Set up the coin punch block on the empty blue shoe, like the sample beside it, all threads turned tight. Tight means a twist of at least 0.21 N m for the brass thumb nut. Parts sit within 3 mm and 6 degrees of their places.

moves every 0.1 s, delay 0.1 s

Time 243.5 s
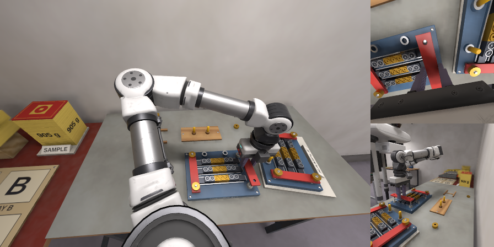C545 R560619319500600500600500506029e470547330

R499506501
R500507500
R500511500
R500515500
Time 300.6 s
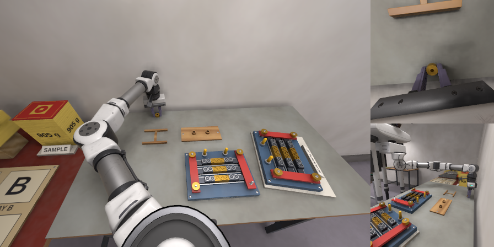C545 R461635404500600500402500481026e438578315

R500488500
R501475499500498500490
R505458495500490500500e498483497
R511450488500480500500
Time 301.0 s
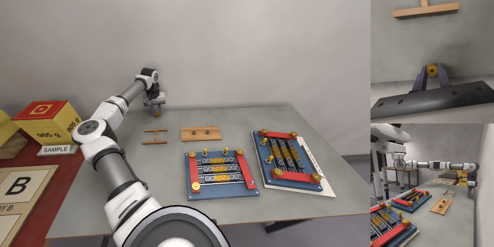C545 R461631404500600500402500481025e438575315

R521451478500471500500
R531461467499466500500
R539477459499461500500
R544489456499458499500
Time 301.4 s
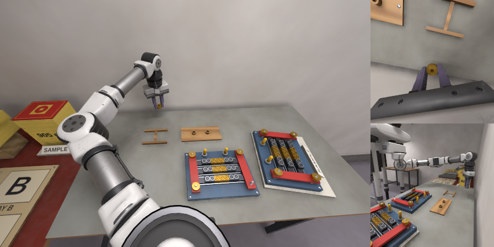C545 R469612396499600501415500447025e434567312

R546498454499455499500
R546500453499453499500
R546501453499451499500
R545501455500450499500
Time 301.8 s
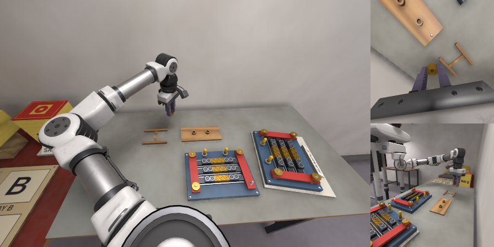C545 R489609375499600501470500405025e430563306

R544501456500450499500e502494501
R544501456499451499500e504492503
R544501457499451499500
R543501457499450499500
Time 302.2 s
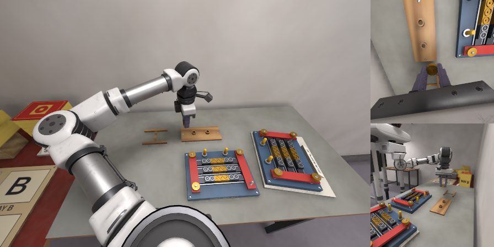C545 R507609358500600501537501407025e432559307

R543501457500450499500
R543501456500450499500
R545501455499451499500
R545501455499451499500
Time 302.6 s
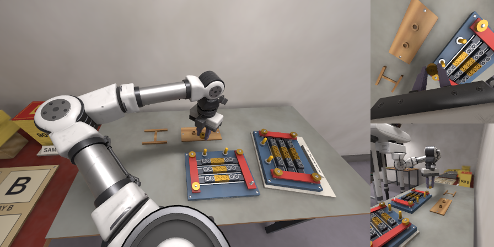C545 R522609342500600501584501445025e437552310

R546501455499452500500e533485522
R546500454500453500500e538493526
R546500454500455499500e543503530
R545501455500458499500e548508531
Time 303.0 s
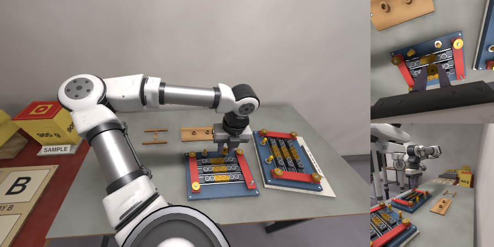C545 R543610321499600500599500517025e454544321

R544506457499462499500e552504527
R539512461499467500500e552493519
R526519473500476500500
R513522486500485499500
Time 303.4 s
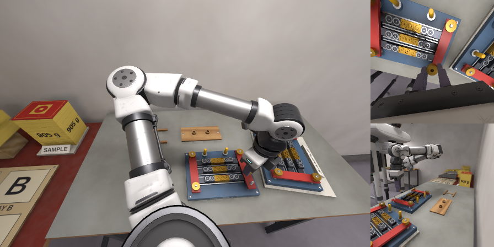C545 R558612306500600500581500558025e470544329

R504516496
hold
hold
hold
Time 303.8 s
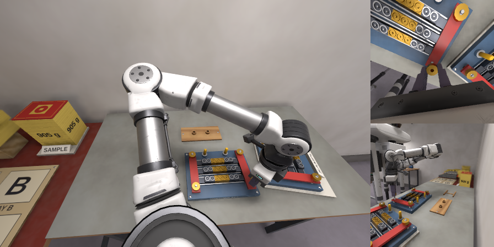C545 R562618302500600500573500569025e476544330

hold
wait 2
R500502501
R500505501
R500507500
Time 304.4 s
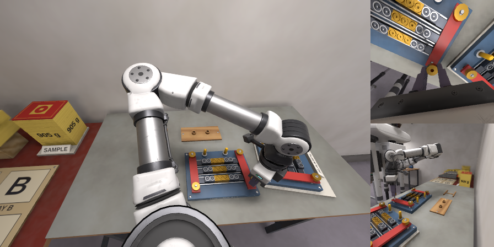C545 R562618303500600500573500568025e476544331

R500507500
R500508500500499500500
R500509500
R500507500
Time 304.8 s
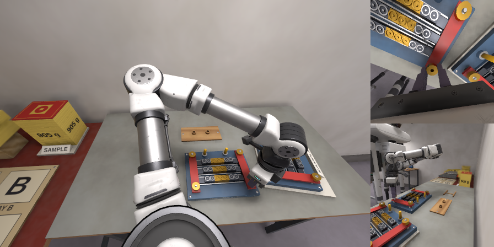C545 R562621303500600500573500569025e476545331

R500505500
hold
hold
R501502501500524500500
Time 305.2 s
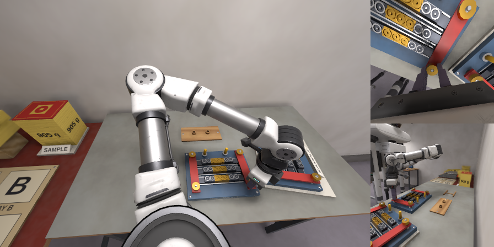C545 R562624303500600500572500569025e477546332

R501502501500549500500
R501502501500562500500e497520507
R501502501500562499500
R501501501500562499500
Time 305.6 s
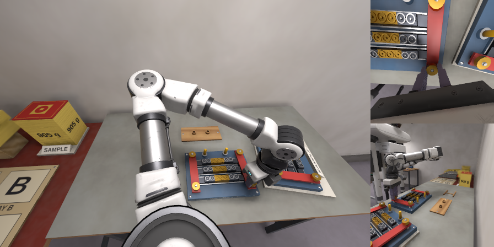C545 R562624303500600500597500523025e477550333

R501501501500562500500
R501501501500563499500
R501501501500563499500
R501501501500563500500e501518504
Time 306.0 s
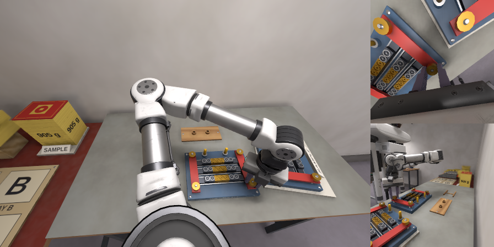C545 R561624303500600500574500433025e476558335

R501501501500562499500
R501501501500562499500
R501501501500563500500
R501501501500563500500
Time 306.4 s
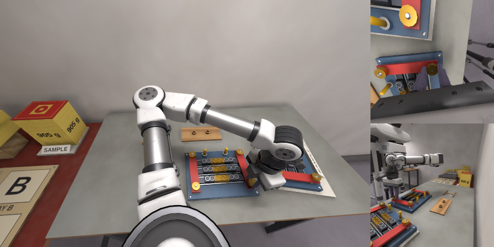C545 R561624303500600500497500400025e476563336

R501501501500563499500
R501501501500562499500
R501501501500562500500
R501501501500563500500e501515502
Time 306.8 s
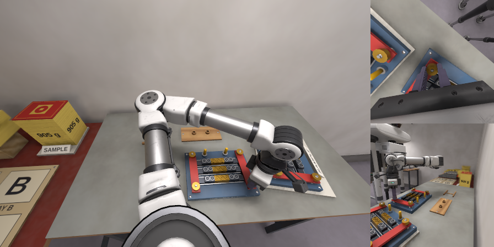C545 R561624303500600500429500429025e476567336

R501501501500563500500
R501501501500563500500
R501501501500562500500
R501501501500562500500
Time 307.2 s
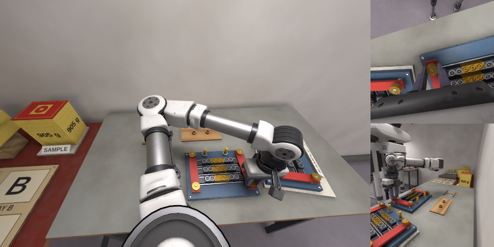C545 R561624303500600500402500519025e477572337

R501501501500563500500
R501501501500563500500
R501501501500563500500
R501501501500562499500
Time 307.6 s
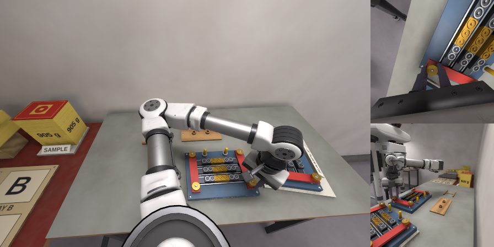C545 R561624303500600499451500587025e478575337

R501501501500558499510e500511500
R501501502501539500509
hold
hold
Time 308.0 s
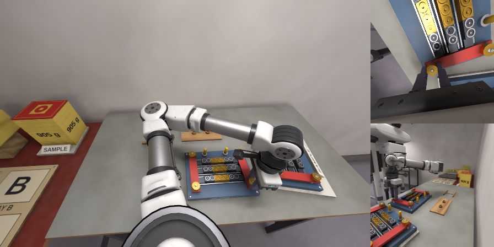C545 R562623303500600500512501599025e478577337

hold
hold
R500500499500496500500
R500500500500476500500
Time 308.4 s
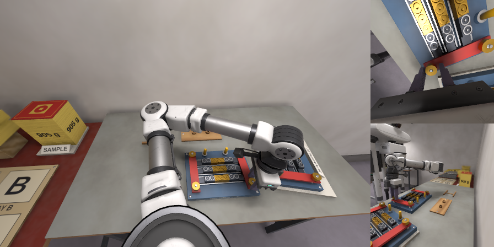C545 R562624303500600500515500599034e478577337

R500500500500453500500
R499500500500440499500
R499500500500438499500e498495499
R500500500499437500500
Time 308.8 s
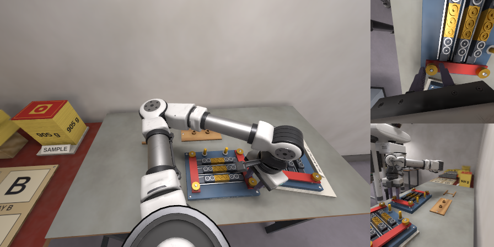C545 R562624303500600500453500588034e477574337

R500500500499437500500
R500500500500437500500
R500500500500437500500
R500500499499437500500e500493499
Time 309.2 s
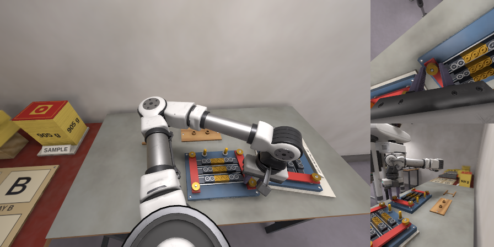C545 R562624303500600500400500509034e477571337

R500500500500437500500
R500500500500437500500
R500500500500437500500
R500500500500437500500e499491499
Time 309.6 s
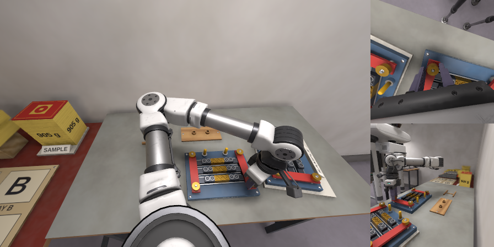C545 R562624303500600500423500437034e477568336

R500500500500437499500
R500500500500437499500
R500500500500437500500
R500500499500437500500e500490499
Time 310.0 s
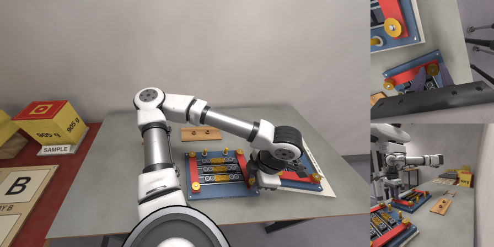C545 R562624303500600500511500401034e476562336

R500500499500437500500
R500500500500437500500
R500500500500437500500
R500500500500438500500
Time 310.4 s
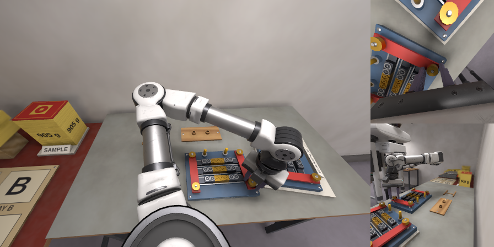C545 R562624303500600500577500436034e477559335

R500500500500438500500
R500500500500437500500e500488497
R500500500500437500500
R500500500500437500500
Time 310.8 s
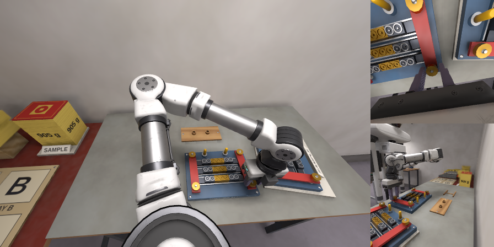C545 R562624303500600500598500518034e477552334

R500500500500441500485
R500500499500461500500
hold
R500500500
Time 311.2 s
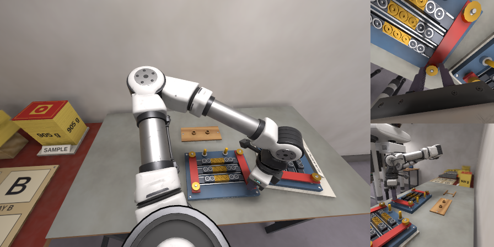C545 R562624303500600500565500576030e477546332

R500500500500500500500
hold
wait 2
R500500501500525500490
R500500501500549500500
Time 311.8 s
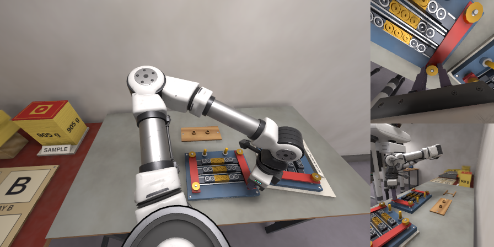C545 R562624303500600500567500575026e477547332

R500500501500562499500e497520505
R501500501500563499500
R501500501500563500500
R501500501500563500500
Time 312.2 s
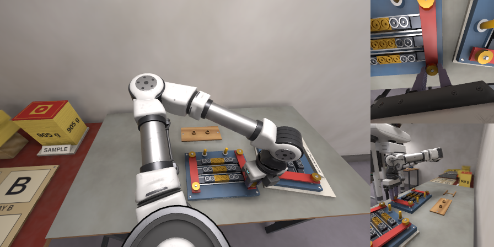C545 R561624303500600500599500510026e476553334

R501500501500563499500
R501500501500563499500e499517503
R501500501500564499500
R501500501500564499500
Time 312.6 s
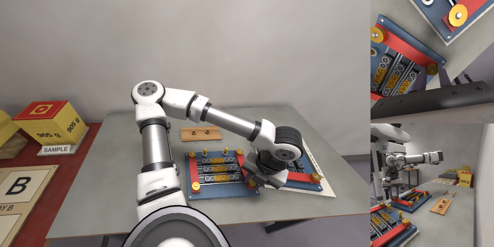C545 R561624303500600500572500430026e476558335

R501500501500563499500
R501500501500563499500
R501499501500563500500
R501499501501564500500e503513502
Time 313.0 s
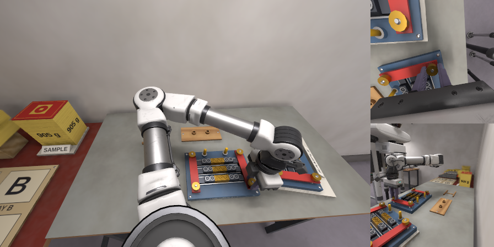C545 R561624303500600499492499400026e476563336

R501499501501564499500
R500500501500563499500
R500500502500563500500
R501500502501563500500
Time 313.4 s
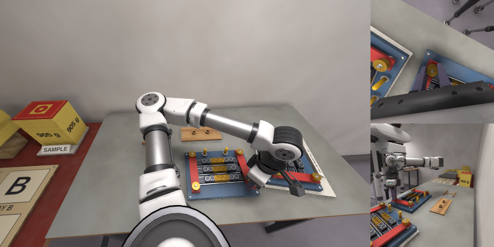C545 R561624303500600499412500453025e477569337

R501500502501563500500
R501500502501563500500
R501500502501564500500e502510501
R501500502500564499500
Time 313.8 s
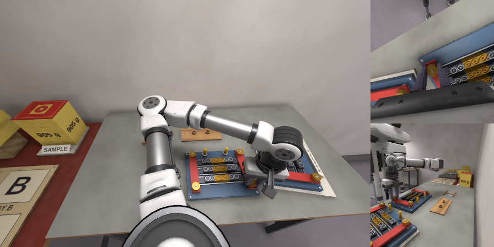C545 R561624302500600499404500527025e477572337

R501500502500563499500
R501500502501563499500
R502499502501563499500
R502499502501559499510
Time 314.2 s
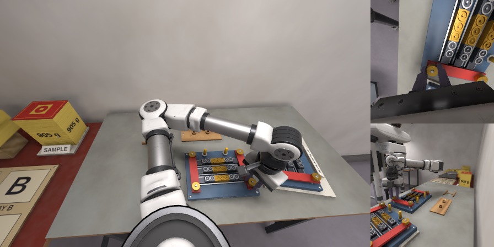C545 R561625303500600499460500592025e477575337

R502499502501539499509e502508500
hold
R502499502500503499500
R500500500500496500500
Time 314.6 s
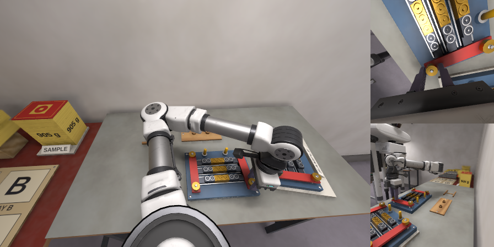C545 R562624303500600500515500599035e478578337

R500500499500476500500
R500500499500453500500
R500500500500440500500
R499500500500437500500
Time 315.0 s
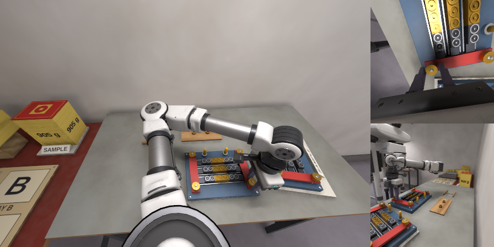C545 R562624303500600500473500596034e478575337

R500500500500437500500e499494500
R500500500500437500500
R500500500500437500500
R500501500500437499500
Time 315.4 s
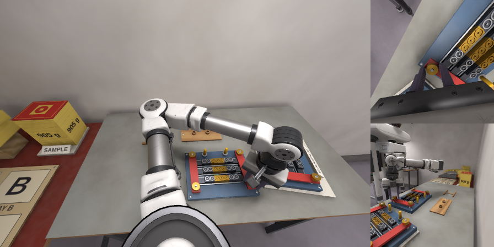C545 R562625303499600500409499541034e477573337

R500500500500437499500
R500500500499437500500
R500500500499437500500e499492499
R500500500500437500500
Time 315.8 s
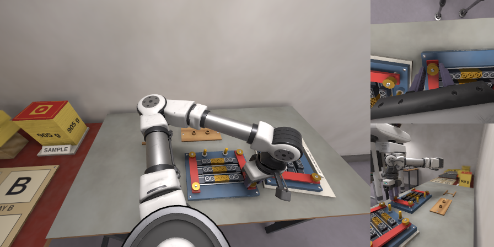C545 R562625303500600500406500466034e477569337

R500500500500437500500
R500500500500437500500e499491499
R500500500500437500500
R500500500500437500500
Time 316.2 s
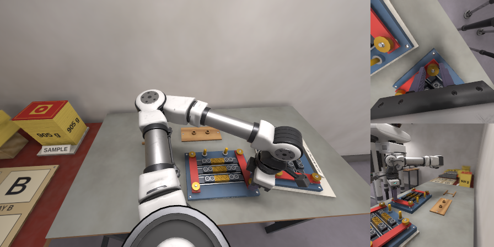C545 R562625303500600500478500403034e477564336

R500500499500437500500
R500500500500437500500e500489498
R500500500500438500500
R500500500500437500500
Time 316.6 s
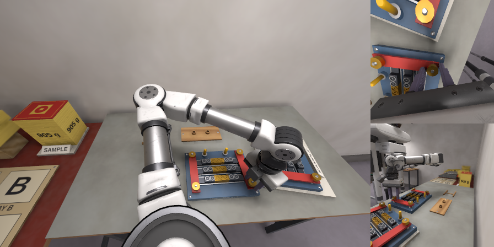C545 R562625303500600500561500421034e477559335

R500500499500437500500
R500500500500437500500e499487497
R500500500500437500500
R500500500500437500500
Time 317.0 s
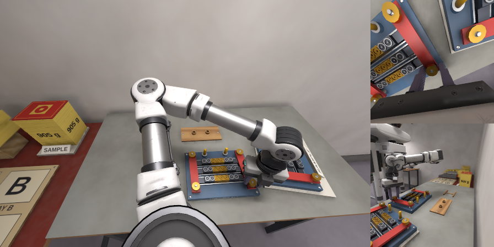C545 R562625303500600500600500496034e477553334

R500500499500437500500e501485496
R500500500500441500485
R500500500500462500500
R500500500500484500500
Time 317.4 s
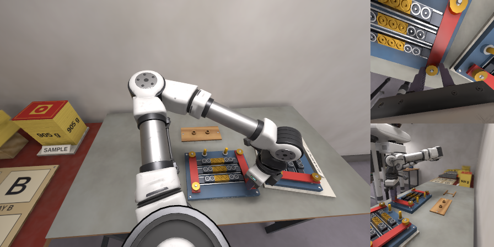C545 R562625303500600500575500566034e477549333

hold
hold
hold
R500500501500525500500
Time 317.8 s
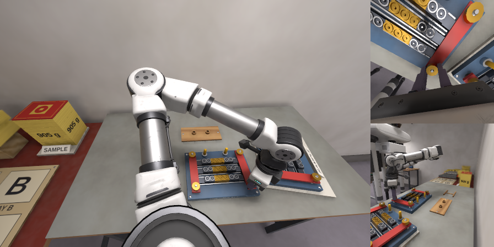C545 R562624303500600500565500576026e477547332

R500500501500549500490
R501500501500562500500
R501500501500563499500e499520505
R501500501500564499500
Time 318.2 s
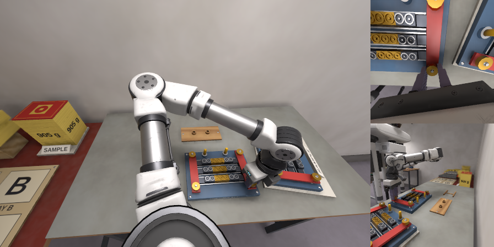C545 R561625303499600500598501521025e477551333

R501500501500564499500
R501500501500564499500
R501500501500563499500
R501500501500563499500
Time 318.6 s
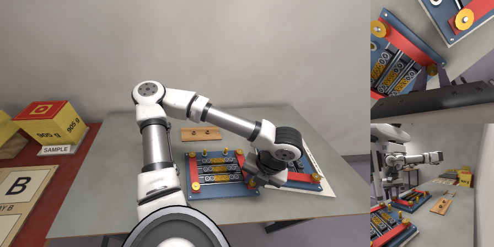C545 R561625303499600500571500430025e477559335

R501500501500563499500e500516502
R501500501500564499500
R501500501500564499500
R501500501500564500500
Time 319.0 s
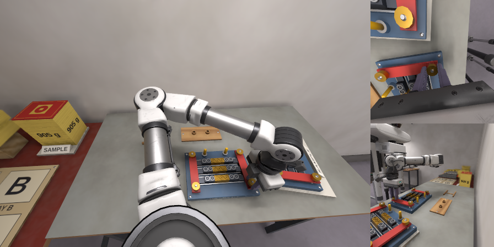C545 R561625303500600500502500400025e477563336

R501500501500563500500
R501500501500563500500e500514502
R501500501500563500500
R501500501500564500500
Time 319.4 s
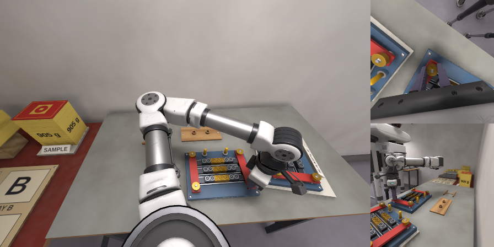C545 R561625303500600500418500443025e477569337

R501500501500564500500
R501500501500563500500
R501500502500563500500
R501499502500563500500
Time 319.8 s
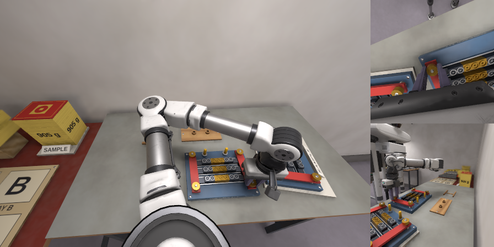C545 R561625303500600500401500517025e477571337

R501499502500564500500e501512501
R501499502500564500500
R501499502501563500500
R501499502501563500500
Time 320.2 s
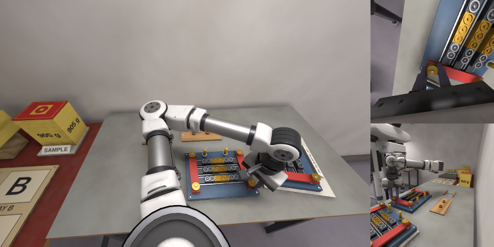C545 R561625303500600499451500587025e477576337

R501499502501559500510
R501499502501539499509
hold
R501499501500503500500
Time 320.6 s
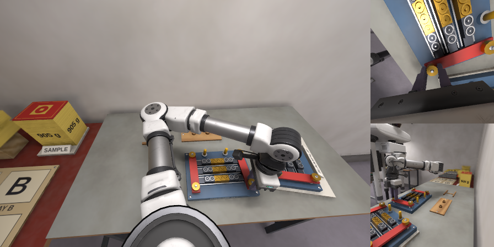C545 R562625303500600500515500599033e477578337

R500500500500496500500
R500500500500476500500e500499500
R500500500500453500500
R500500500500440500500
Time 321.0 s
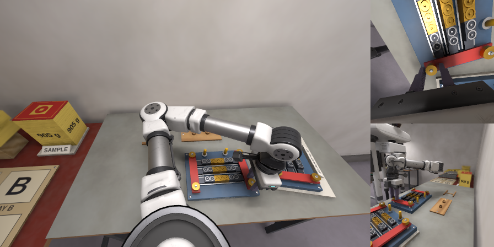C545 R562625303500600500484500599034e477577337

R500500500500437500500e499495500
R500500500500437500500
R500500500499437500500
R500500500500437500500
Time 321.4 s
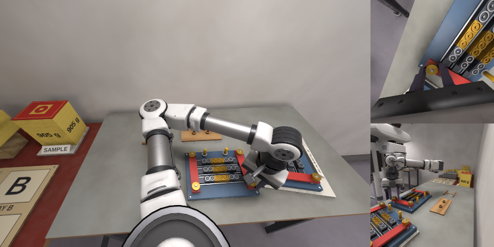C545 R562625303500600500414500551034e477574337

R500500500500437500500
R500500499500438500500e499494500
R500500500499437500500
R500500500500437500500
